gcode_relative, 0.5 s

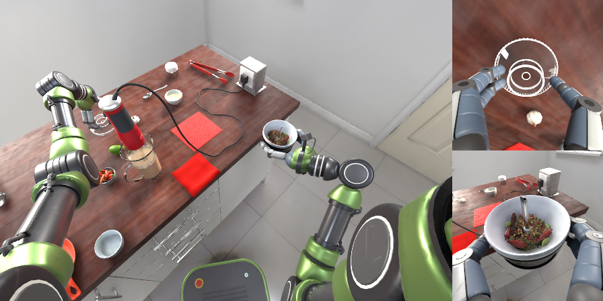R 478 -241 157, 91 23 -35, 25 -97 0, 99, tips 0 -58 145, 12 58 147, -12 58 147. L 777 426 39, -1 0 -100, 97 -23 -1, 71, tips 0 45 146, 12 -43 147, -12 -42 147. Base. Head -9 56. Camera 105 -10 696, 55 -8 -83, -15 -99 0

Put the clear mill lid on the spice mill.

T1 G91 G1 X0.0 Y0.0 Z0.0 A0.0 B0.0 C0.0 S84.2
T2 G91 G1 X0.4 Y0.1 Z-0.6 A0.0 B0.0 C0.0 S53.4
T2 M100 (thumb) 0.0 -7.6 0.0
T2 M100 (index) 0.0 7.4 0.0
T2 M100 (middle) 0.0 6.8 0.0
